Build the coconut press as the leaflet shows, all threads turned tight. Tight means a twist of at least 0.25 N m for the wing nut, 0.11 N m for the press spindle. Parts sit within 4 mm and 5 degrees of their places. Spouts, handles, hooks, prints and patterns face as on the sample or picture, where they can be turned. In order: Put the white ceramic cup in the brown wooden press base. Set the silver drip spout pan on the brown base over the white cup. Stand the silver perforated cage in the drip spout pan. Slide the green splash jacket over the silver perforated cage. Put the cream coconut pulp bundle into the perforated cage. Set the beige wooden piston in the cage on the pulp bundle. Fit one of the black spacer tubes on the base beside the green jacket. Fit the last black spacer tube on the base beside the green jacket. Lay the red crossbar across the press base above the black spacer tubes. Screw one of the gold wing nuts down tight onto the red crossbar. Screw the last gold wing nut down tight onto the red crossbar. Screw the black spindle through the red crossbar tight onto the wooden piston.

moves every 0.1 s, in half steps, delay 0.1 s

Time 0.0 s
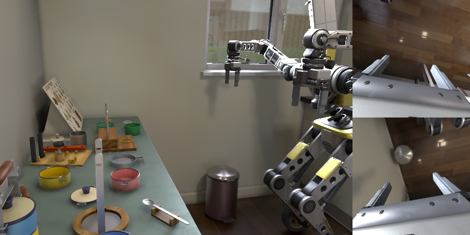C514 R580560682500600500526500404110e636506728 L605551487500600500526500404110e676499496

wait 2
R496502500499502503500
R490506499497502507500
R486510497494504509500
R481512496491506513500e507512507
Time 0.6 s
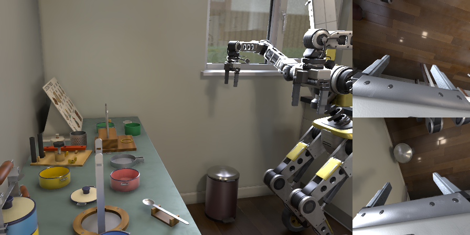C514 R579561682497600498525499403110e636507729 L605551487500600500526500404110e676499496

R473514495491508515500e508512509
R469514491488508519500e507520512
R465518489483510522500e510528515
R459518483481510526500e511532517
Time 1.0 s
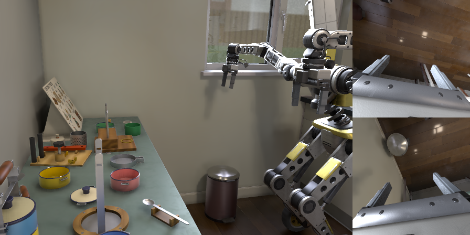C514 R573564681484598491520494402110e638510731 L605551487500600500526500404110e676499496

R456514476478508528500e508538516
R455510469474508530500e507542515
R454506461471506533500e506544513
R454500449467504535500e499550510
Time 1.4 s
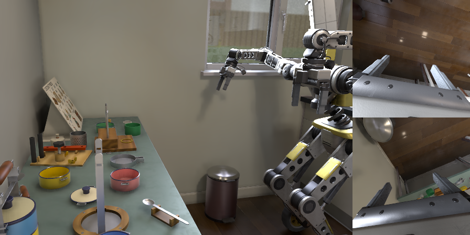C514 R563567675462589476516481403110e640518734 L605551487500600500526500404110e676499496

R455490436463500535500
R462480425460496537500
R469466413455494538500
R478448405452490540500
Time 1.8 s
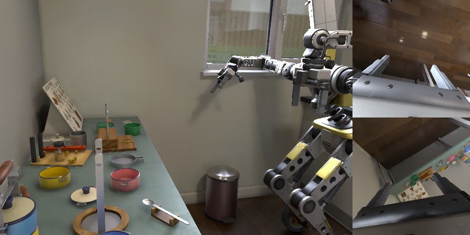C514 R554564661441566453525460412110e639529736 L605551487500600500526500404110e676499496

R490432398448484542500e480558494 Le498500501
R504414394447478543500e472552489
R519396396446472546500e469548484
R538386403447468547500e464538480
